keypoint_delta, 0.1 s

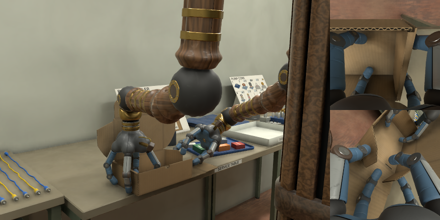R 84 390 1184, -69 45 -56, -64 -2 77, 97, tips 0 -56 184, 25 0 179, 0 61 183, -24 0 179. L -111 422 1021, 1 100 0, -9 1 -100, 101, tips 0 61 179, 63 -2 179, -2 -60 179, -61 -1 179. Base. Camera 442, 0 17 99, 100 0 0

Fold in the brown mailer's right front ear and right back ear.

R499501500497499503503499496t500500500i501500500m501499500r500500500 L505515500492496498489504489t500499499i514497502m499503501r501496499 B500500500
